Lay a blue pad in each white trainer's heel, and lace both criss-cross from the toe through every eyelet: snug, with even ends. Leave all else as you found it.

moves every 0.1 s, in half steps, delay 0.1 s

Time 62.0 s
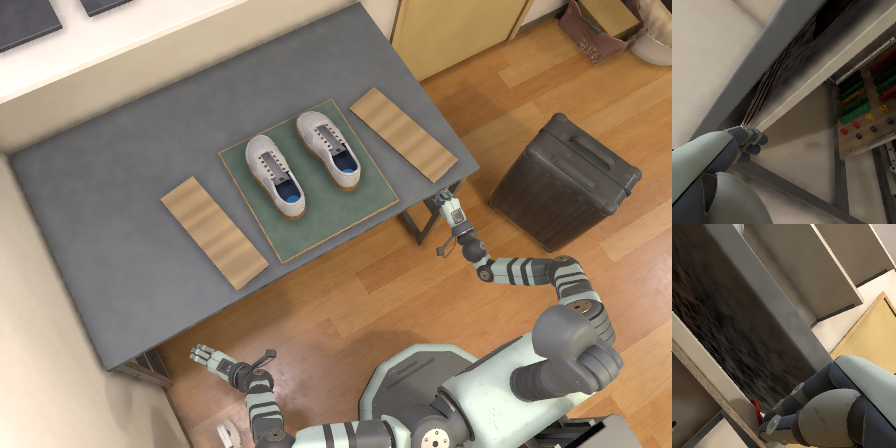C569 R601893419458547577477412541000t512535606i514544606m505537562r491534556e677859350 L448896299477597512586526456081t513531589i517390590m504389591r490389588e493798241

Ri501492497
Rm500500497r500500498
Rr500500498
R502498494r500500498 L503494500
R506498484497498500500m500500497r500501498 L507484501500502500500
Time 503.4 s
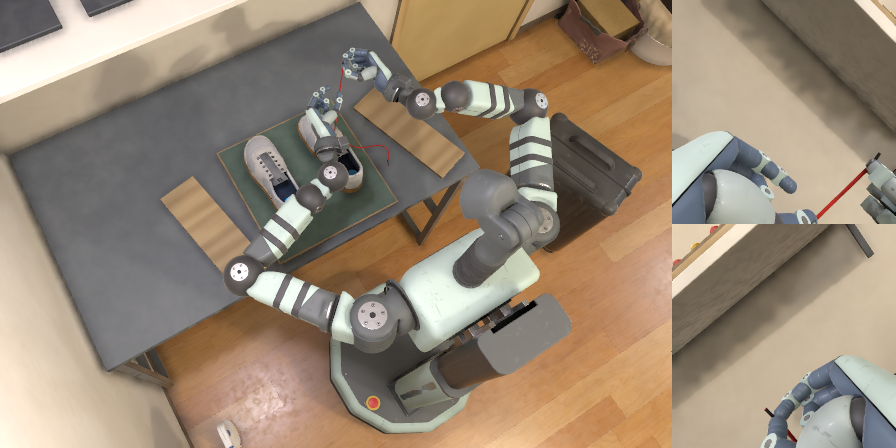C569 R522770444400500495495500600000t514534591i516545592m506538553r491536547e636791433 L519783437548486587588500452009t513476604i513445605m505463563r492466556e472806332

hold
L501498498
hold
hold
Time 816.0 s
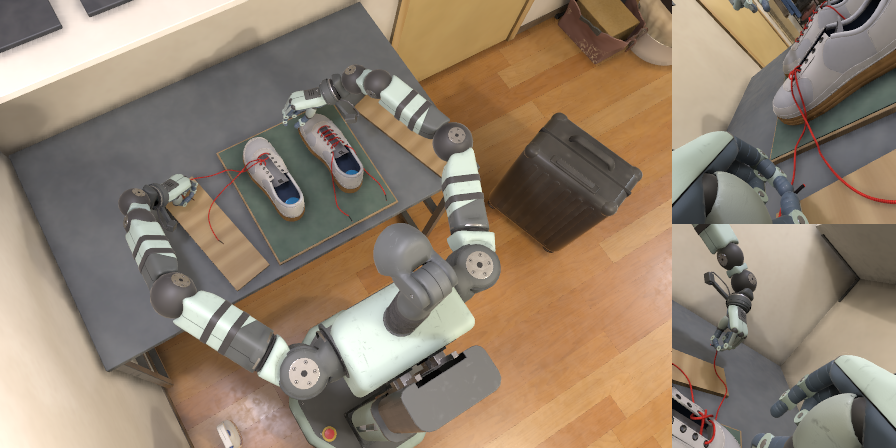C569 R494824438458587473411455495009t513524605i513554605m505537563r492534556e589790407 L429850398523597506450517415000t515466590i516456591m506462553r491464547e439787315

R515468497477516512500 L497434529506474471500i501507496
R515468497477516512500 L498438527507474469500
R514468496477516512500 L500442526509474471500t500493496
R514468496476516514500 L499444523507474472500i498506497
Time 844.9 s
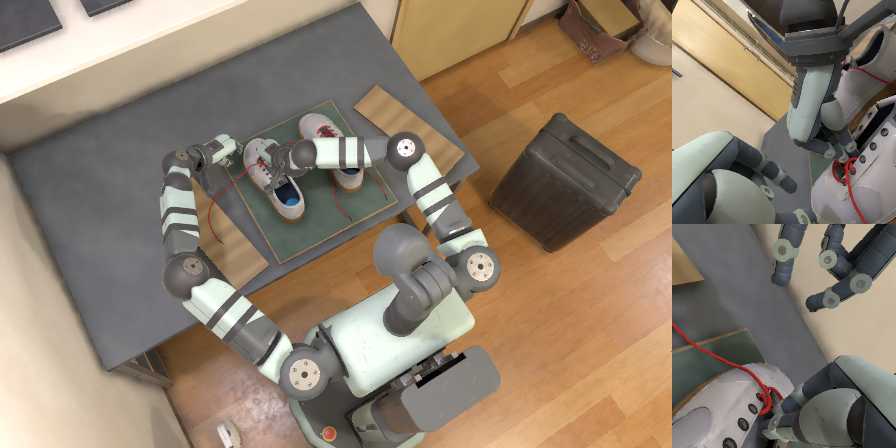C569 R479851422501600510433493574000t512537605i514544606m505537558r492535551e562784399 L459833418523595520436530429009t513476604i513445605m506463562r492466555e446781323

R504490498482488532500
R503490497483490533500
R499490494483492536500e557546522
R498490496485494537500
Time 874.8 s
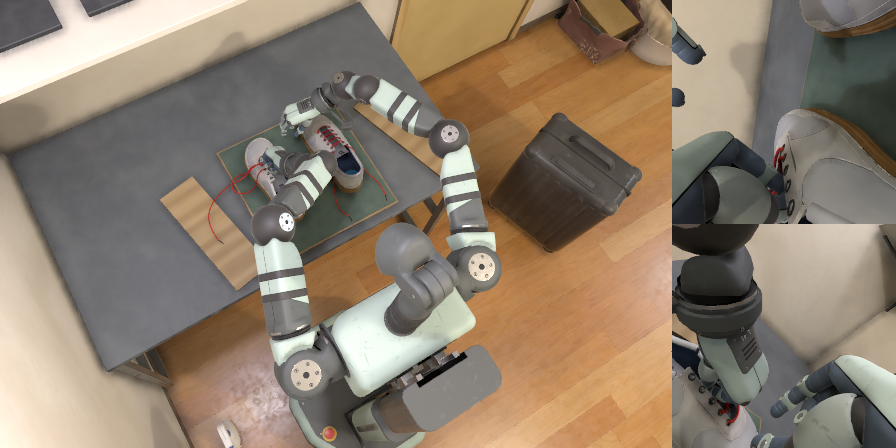C569 R493832434472595488409469473009t512524605i513554606m505536563r492534556e584784406 L481852418459590486537502407000t512465605i514457605m505463560r492466553e488778349

L503488497512510473500r500499498
L501488496514512467500
L499488494515512466500i501505498
L499488494515512466500
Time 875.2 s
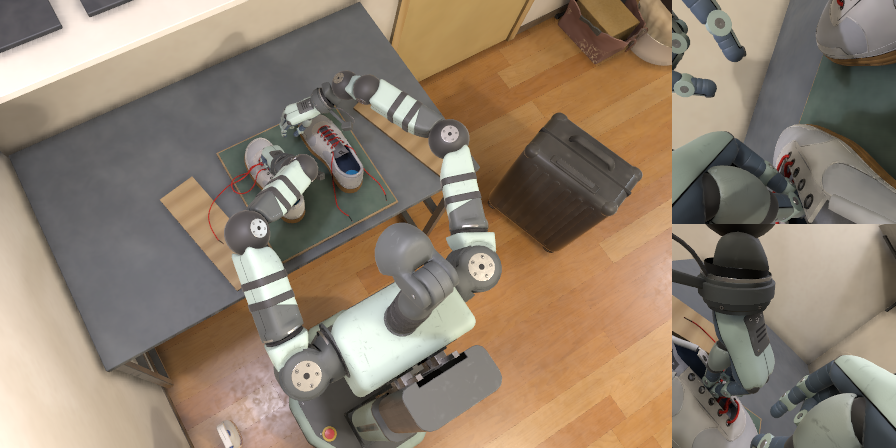C569 R493832434472595488409469473009t512524605i513554606m505536563r492534556e584784406 L482850419477597496530503405000t512465606i514458605m505463557r492465551e475774344

L500490497518510466500t501491498i501506498
L500490497519508464500t501490497i501507497e425526456
L501490496521506465500
L501490496521504465500t501489497
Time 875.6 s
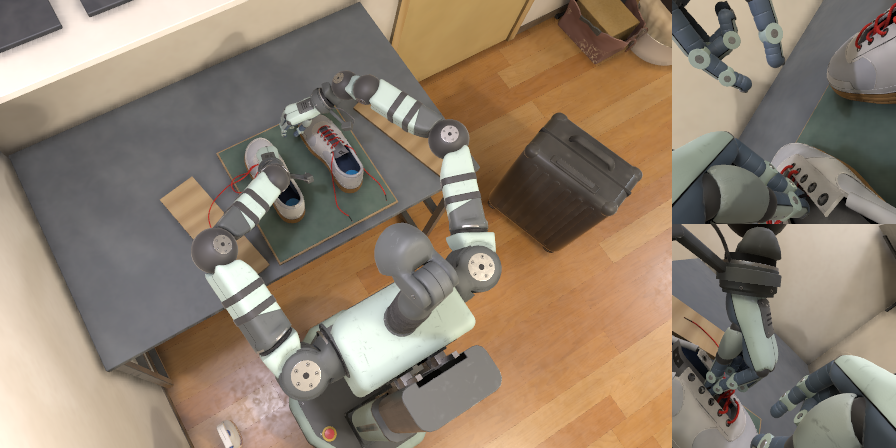C569 R493831434472595488409469473009t512524605i513554606m505536563r492534556e584784406 L483848419502600509525509404000t512465606i515458605m505463557r492465551e459775335

L503490497522502467500
L504490498524500468500
L505488497525500469500
L505490497526498472500
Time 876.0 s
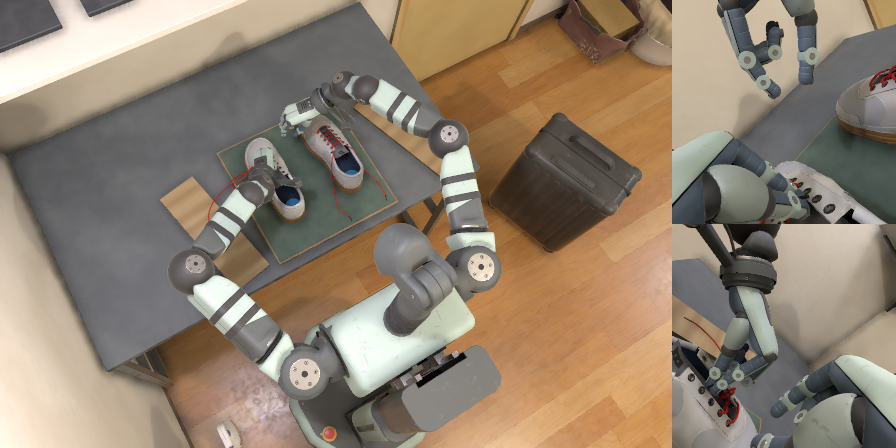C569 R493832434472595488409469473009t512524605i513554606m505536563r492534556e584784406 L484846419525594525527518405000t511465606i515459605m505463557r492465551e448781326

L504492498522498477500i501507498
L504494498517498483500
L504494498510500490500
hold
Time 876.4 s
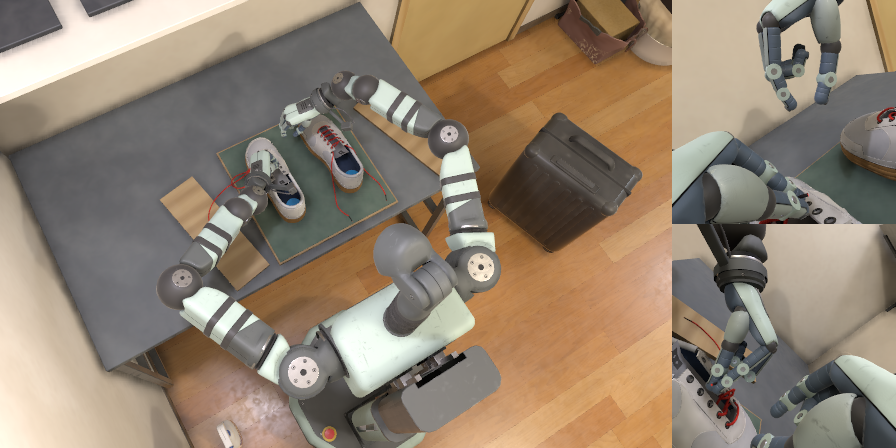C569 R493832434472595488409470473009t512524605i513554606m505536563r492534556e584784406 L485844420538584538531527409000t511465606i514458605m505463557r492465551e442787320

L501498498501500498500
hold
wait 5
L501494498501496496500
L500488500503492490500
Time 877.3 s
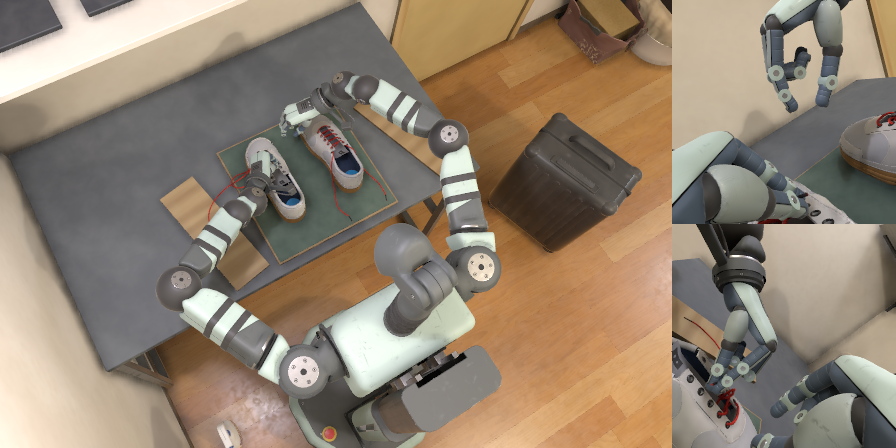C569 R493832434472595488409469473009t512524605i513554606m505536563r492534556e584784406 L485844420539583539531527409000t511465606i514458605m505463557r492465551e441788319

L498480499507488482500
L498474496510484475500i501508497
L498470496511482471500t502489497r500500499e487526481
L498468496512480466500m500500499e489526485
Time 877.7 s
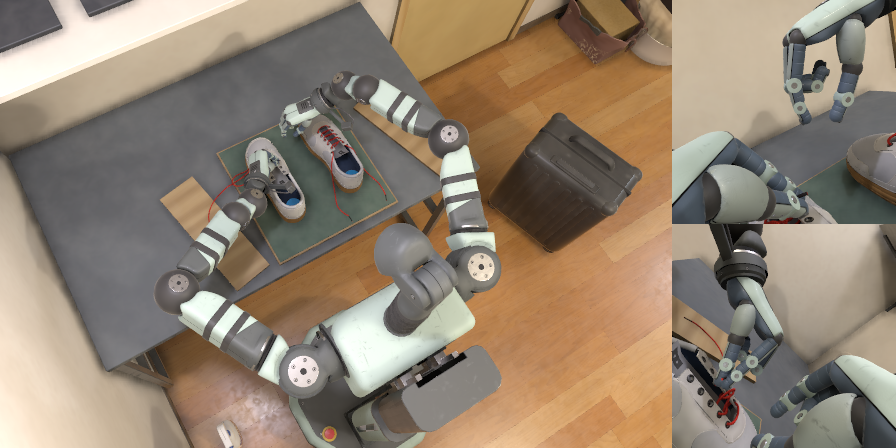C569 R493832434472595488409469473009t512524605i513554606m505536563r492534556e584784406 L485840420545577545542527413000t511464606i514458605m505463557r492465551e440790317

L497464497512480466500e490520484
L497460497513480469500
L498450496513478469500
L497436495513480469500i502509497
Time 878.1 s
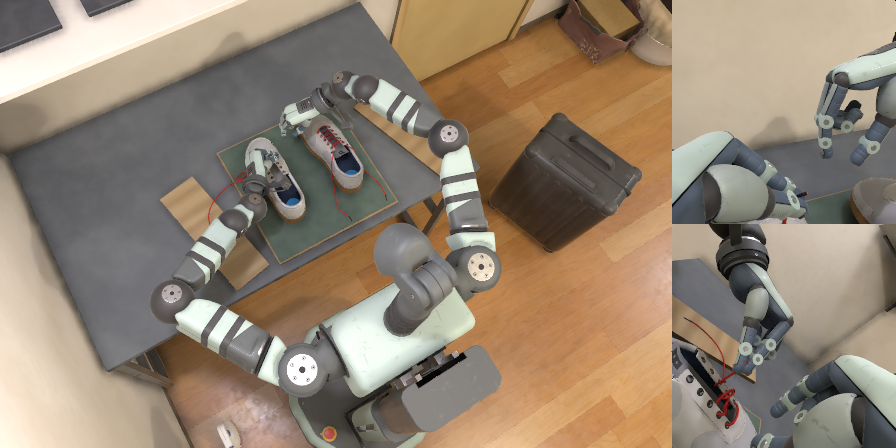C569 R493831434472595488409469473009t512524605i513554606m505536563r492534556e584784406 L484832420554561558559521422000t511465606i514458605m505462557r492465550e437793313

L494414495512482473500t503488497
L489396494508486478500r500500499
L489384494508488481500m500500499
L491386492508488481500e504458493
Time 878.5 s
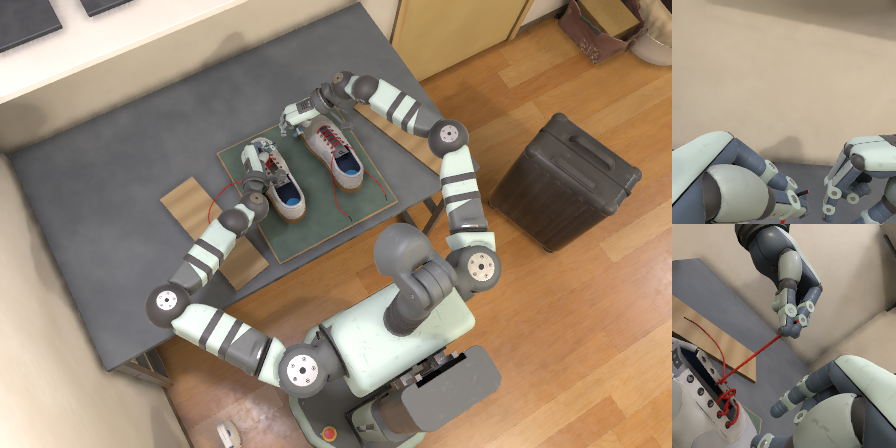C569 R493832434472595488409470473009t512524605i513554606m505536563r492534556e584784406 L483815420557545569572513432000t511464606i516458605m505462557r492465550e436789310

L491386492507488482500t502488496i500509496e507458495
L489386494507488482500e508458496
L489384494508488481500t502487496m500500499r500499499
L491394492507488482500
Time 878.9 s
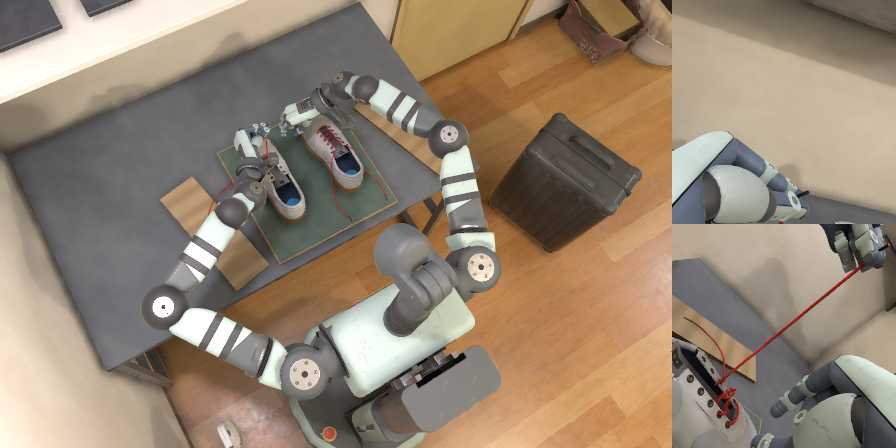C569 R493831434472595488409469473009t512524605i513554606m505536563r492534556e584784406 L480791418556534576579506439000t511465606i514459605m505462556r492465549e437780308

L495410493505492488500i502509497m500500499
L498430496502496494500
L500452497
L500466497501498498500
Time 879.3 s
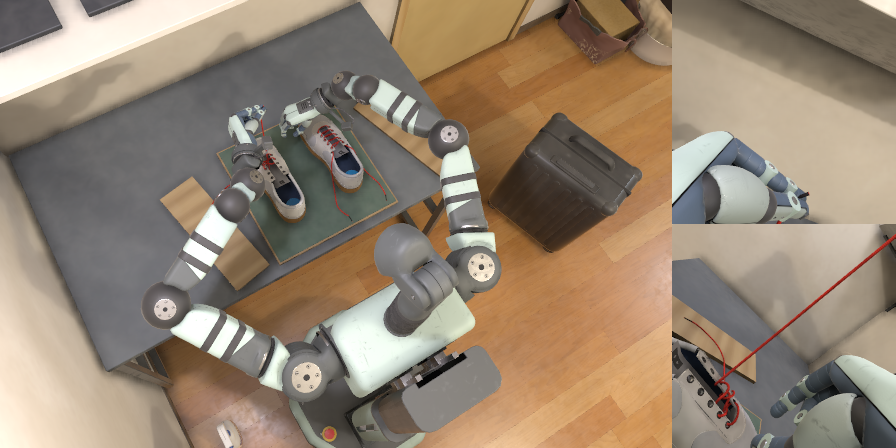C569 R493831434472595488409469473009t512524605i513554606m505536563r492534556e584784406 L479773417554526580583501444000t511465606i516459605m505462555r492464548e440771307

L500480497m500500499
L501492498
hold
hold
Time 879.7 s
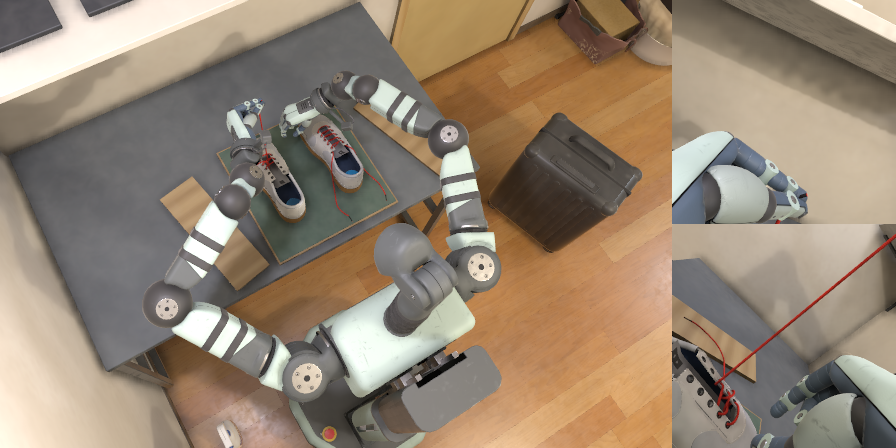C569 R493832434472595488409470473009t512524605i513554606m505536563r492534556e584784406 L479768418554526580583500444000t510464605i516459605m505462554r492464548e441769307

hold
L503494497
L503492497
hold
L500496497
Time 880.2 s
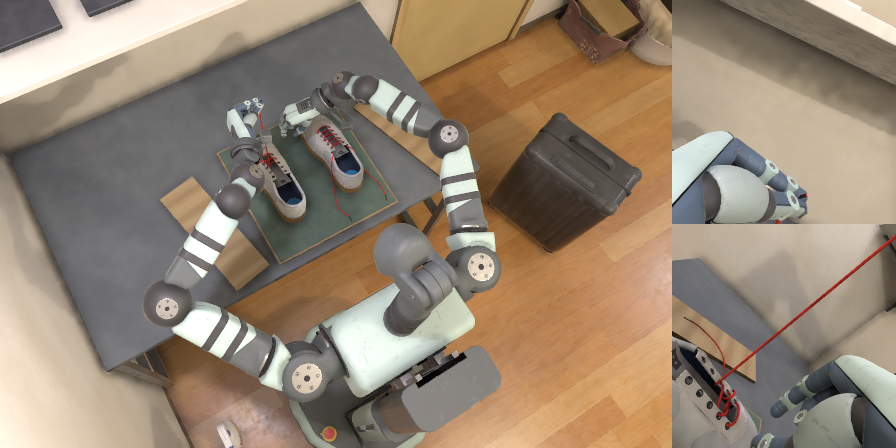C569 R493832434472595488409469473009t512524605i513554606m505536563r492534556e584784406 L479768418554526580583500444000t510464605i516459605m505462554r492464548e441768307

L487502494
L468508489
L440520482
L415528477499502502500e469546453
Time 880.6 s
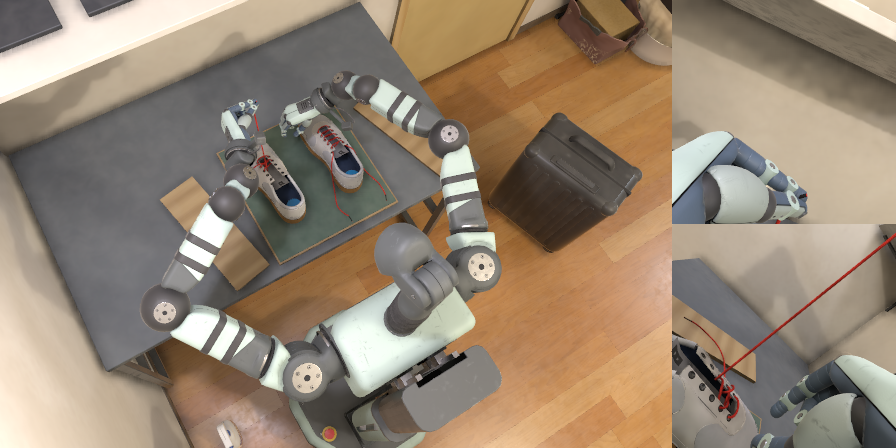C569 R493832434472595488409469473009t512524605i513554606m505536563r492534556e584784406 L475769417554525580583500444000t510464605i516459605m505462554r492464548e440770305

L401538472497506503500
L397542474499508507500
L401548475500514513500
L411556479499520520500
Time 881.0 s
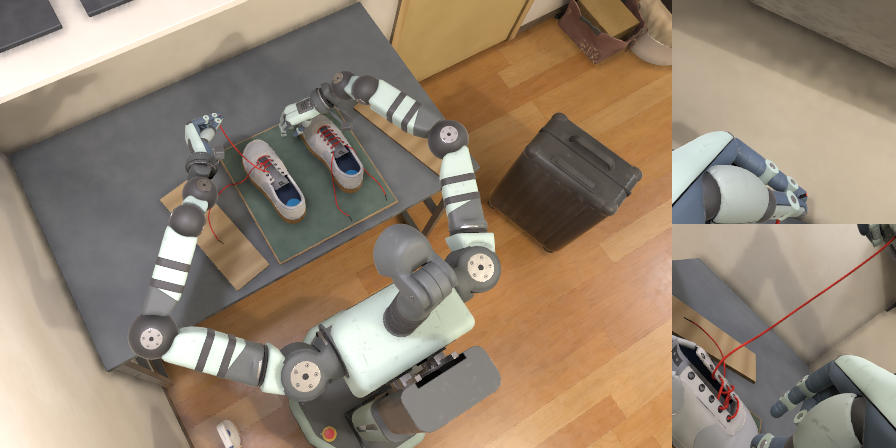C569 R493832434472595488409470473009t512524605i513554606m505536563r492534556e584784406 L454777412556528578581503441000t510464605i516459605m505462554r492464548e433779294

L433570484498526524500
L462582489500528526500
L497592495500530526500
L523600498498530527500
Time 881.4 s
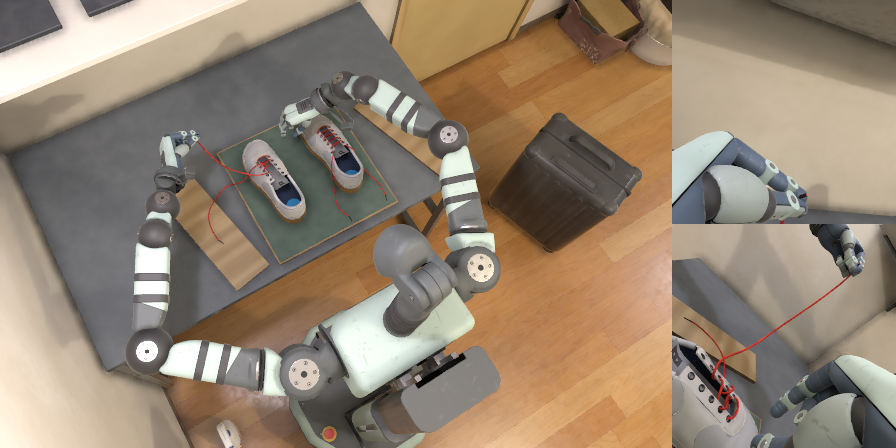C569 R493832434472595488409470473009t512524605i513554606m505536563r492534556e584784406 L442792409564538567567516427000t510464605i516459605m505462554r492464548e431786288

L534600500498530527500e499534520
L534594500498528527500e499534520
L525584495498528527500
L516566493498530527500
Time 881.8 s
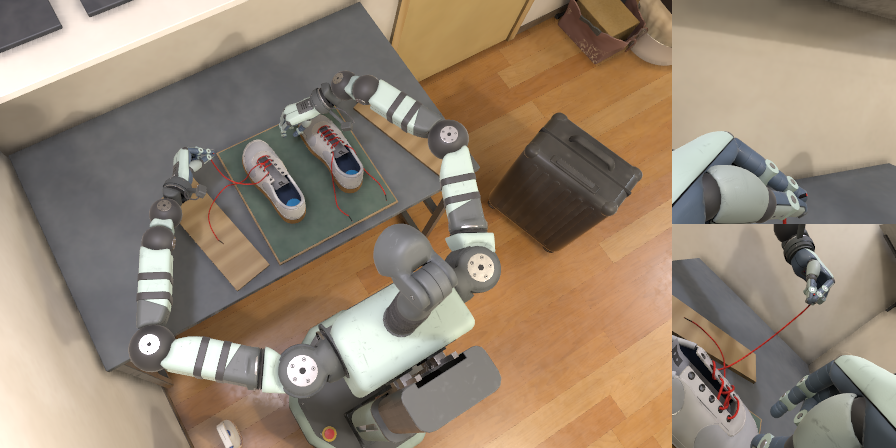C569 R493831434472595488409470473009t512524605i513554606m505536563r492534556e584784406 L448813409567552553546526415000t510464605i516459605m505462554r492464548e430793290

L506554489498530527500
L500542490500528526500
L496536486498528527500
L494530485498530527500
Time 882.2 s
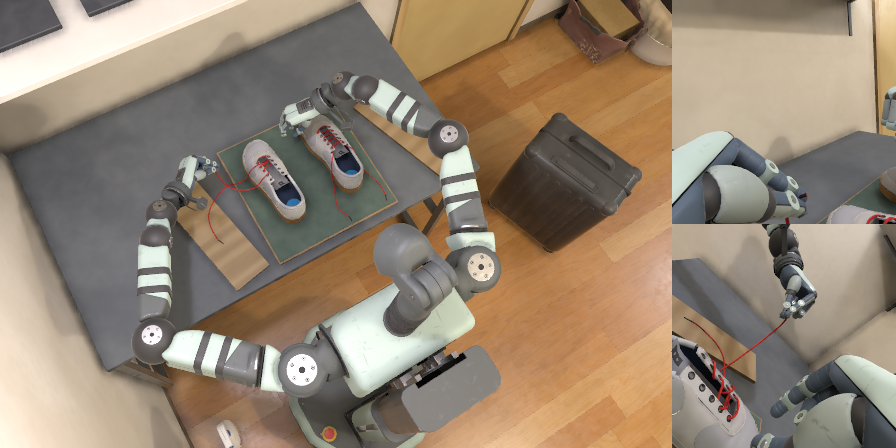C569 R493832434472595488409470473009t512524605i513554606m505536563r492534556e584784406 L448825406566565539522533408000t510464605i516459605m505462554r492464548e431794294

L492528481498530527500
L494530479498530527500
L496530476500528528500
L498530475500528526500
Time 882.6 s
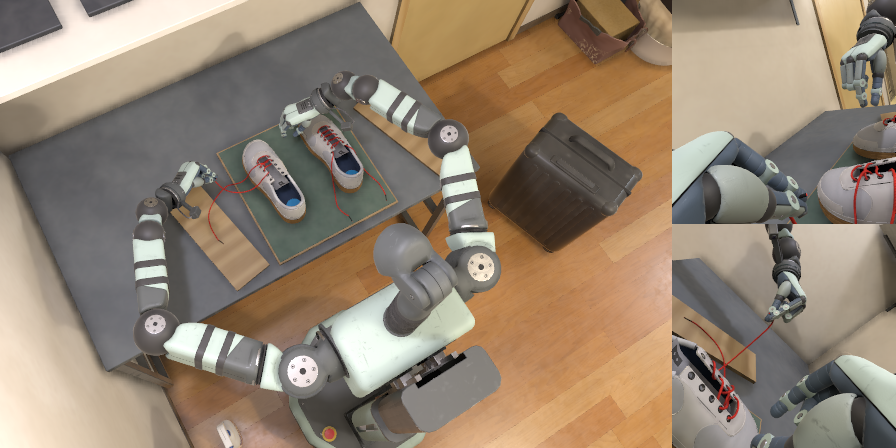C569 R493832434472595488409470473009t512524605i513554606m505536563r492534556e584784406 L446832402558577525495534406000t510464605i516459605m505462554r492464548e432792298

L499530470498528527500
L500532469498530527500
L502532466498530527500
L504534464498528527500
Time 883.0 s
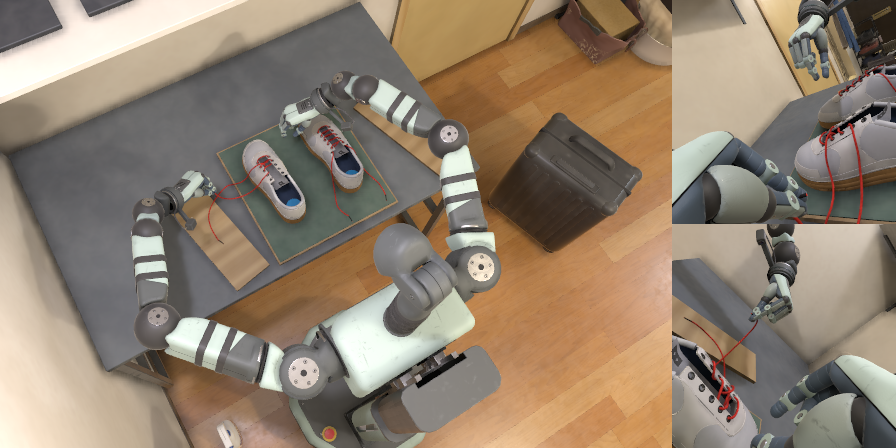C569 R493831434472595488409470473009t512524605i513554606m505536563r492534556e584784406 L445839396546588514470531410000t510464605i516459605m505462554r492464548e433788300

L508538462498528527500
L511540462498530527500
L516544462498530527500
L519548461498530527500
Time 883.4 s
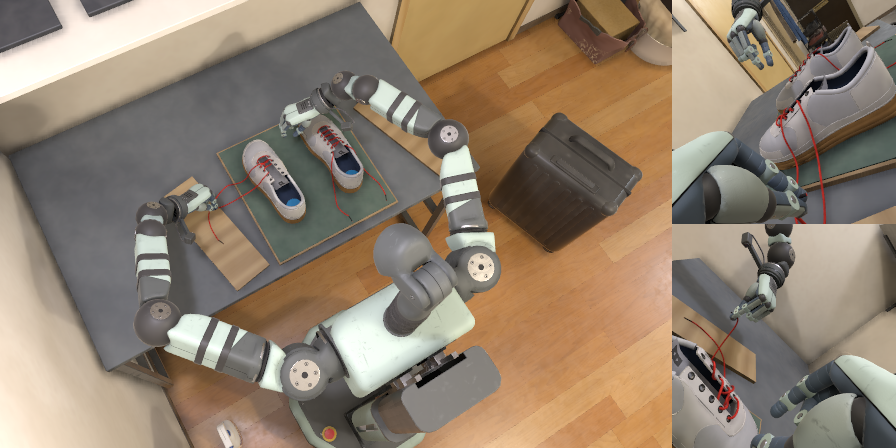C569 R493831434472595488409470473009t512524605i513554606m505536563r492534556e584784406 L446848388530595506446522418000t510464605i516459605m505462554r492464548e434785301

L525552461498528527500
L526552462500528526500
L528554463500528526500e505496512
L528552466498526524500e506500515
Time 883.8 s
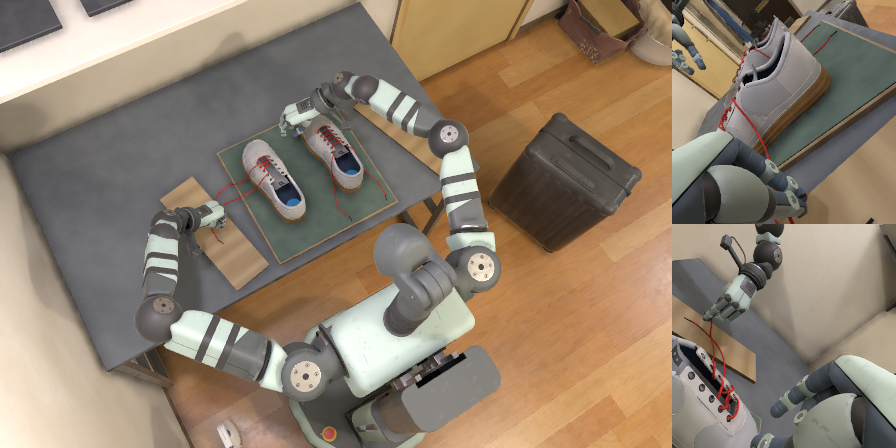C569 R493832434472595488409470473009t512524605i513554606m505536563r492534556e584784406 L449859381512599502428510431000t510464605i516459605m505462554r492464548e435781302

L524540474499520520500
L515526482500514513500
L509512489
hold
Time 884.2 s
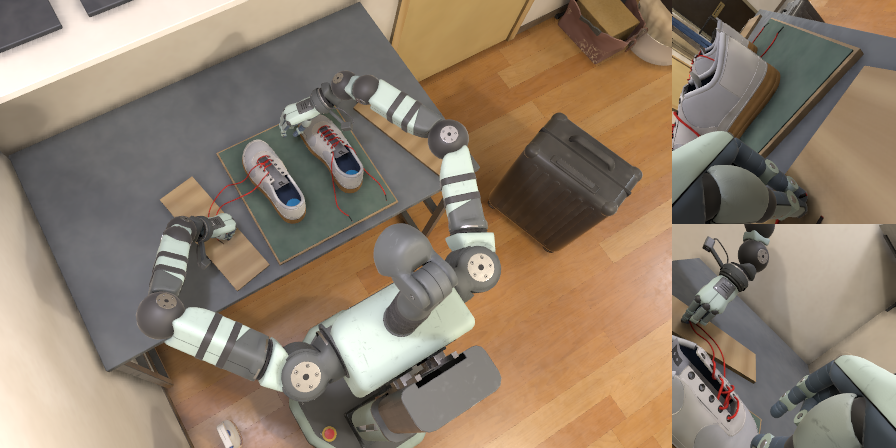C569 R493831434472595488409470473009t512524605i513554606m505536563r492534556e584784406 L453867376500600501419500441000t510464605i516459605m505462554r492464548e435781304

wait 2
Lt503490497i500508497m500500501
Lt503498499i499502499m500500502r500501503
Lt502506499i498493500m500501506r500501505
Lt502509499i498488501m500500505
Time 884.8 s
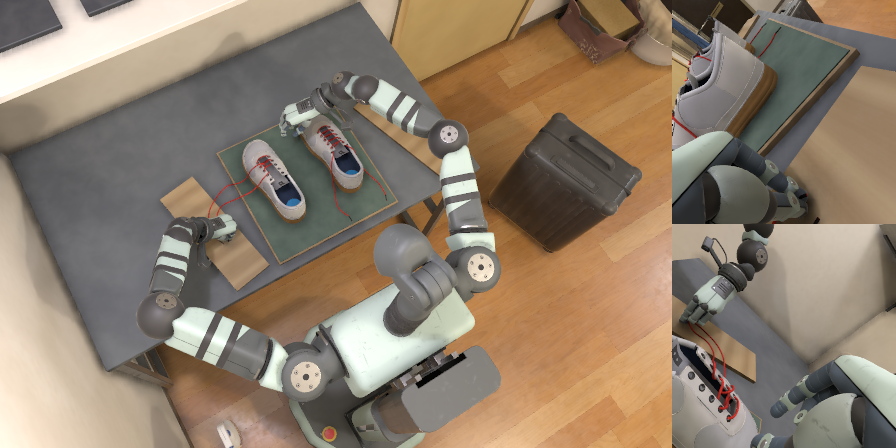C569 R493832434472595488409470473009t512524605i513554606m505536563r492534556e584784406 L453867376500600500419501441000t510464605i516459605m505462556r492465550e435781304

Lt502510499i497488500m500500505r500501504
Lt501507500m500500503r500501503
Lt500503500
Li499499500
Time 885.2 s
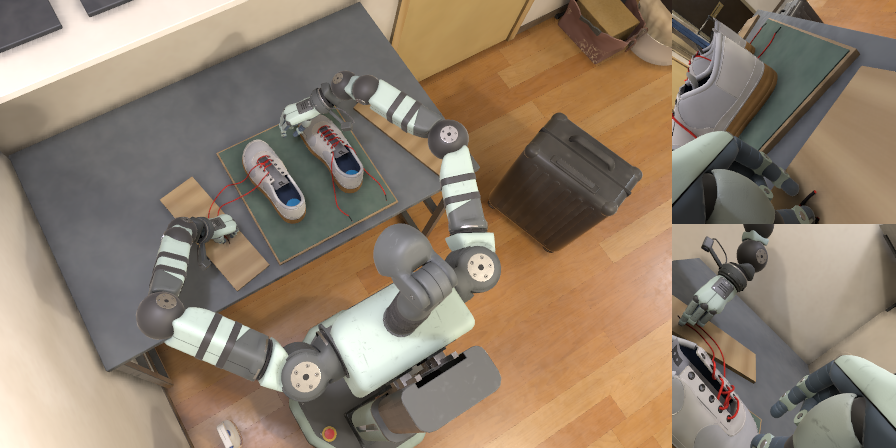C569 R493832434472595488409470473009t512524605i513554606m505536563r492534556e584784406 L453868376500600500419501441006t513474604i513448605m505463562r492466555e435781304

L501494498t500499500i500501500
L501486498
L496476499
L488466498
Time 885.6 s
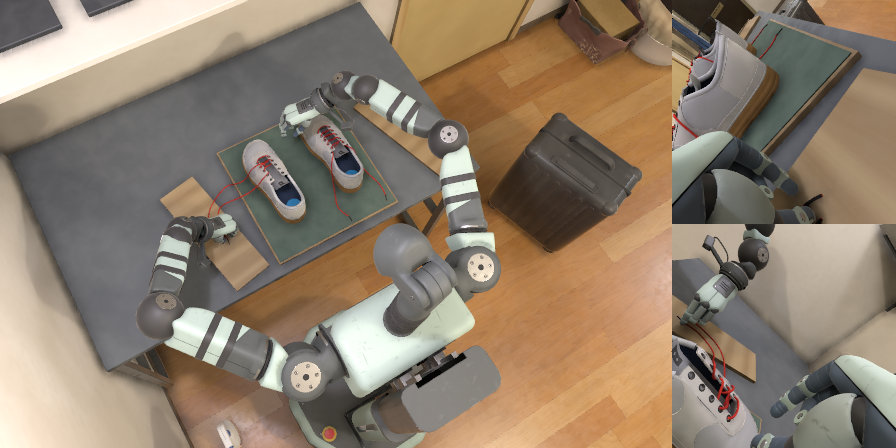C569 R493832434472595488409470473009t512524605i513554606m505536563r492534556e584784406 L453866376500600500419501441005t513473604i513448605m505463562r492466555e435780303

L485466496
L487472497
L491482498
hold
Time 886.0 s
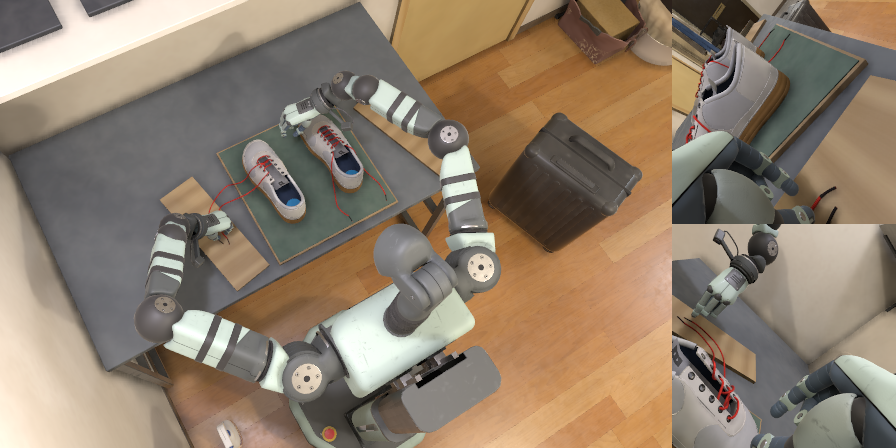C569 R493831434472595488409470473009t512524605i513554606m505536563r492534556e584784406 L450860375500600501419501441005t513473604i513448605m505463562r492466555e436777302

hold
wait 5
Lt500501501i500498501
Lt500509502i499489502
Lt500522502i499476502
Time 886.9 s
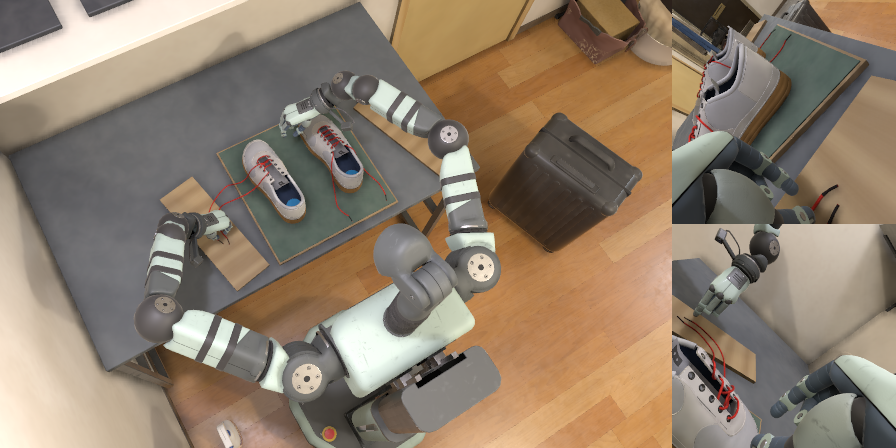C569 R493832434472595488409470473009t512524605i513554606m505536563r492534556e584784406 L450860375500600500419500441006t512474605i513447606m505463562r492466555e436777301

Lt500531499i500469498
Lt500529497i500474496
hold
Li500494498
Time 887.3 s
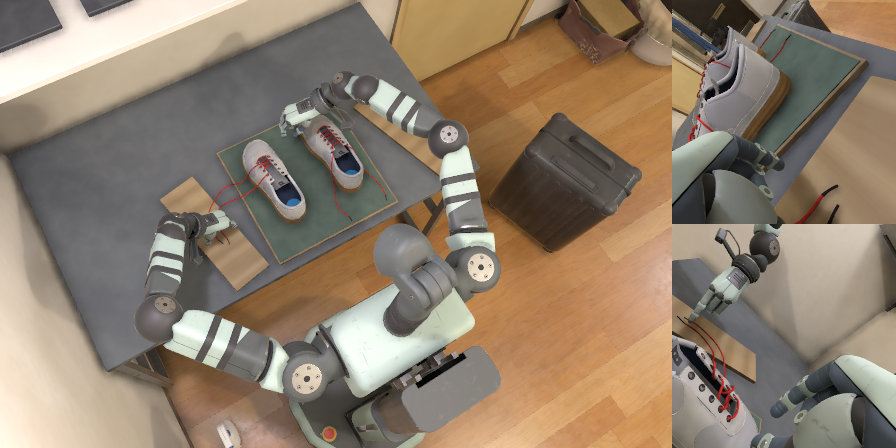C569 R493832434472595488409470473009t512524605i513554606m505536563r492534556e584784406 L450860375500600500419500441054t512505605i512414605m505463562r492466555e436777301

hold
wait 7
Lt500495501i500506502
L501500498499498502500t500492501i500511498
L501500498499494502500t500490496i500513493
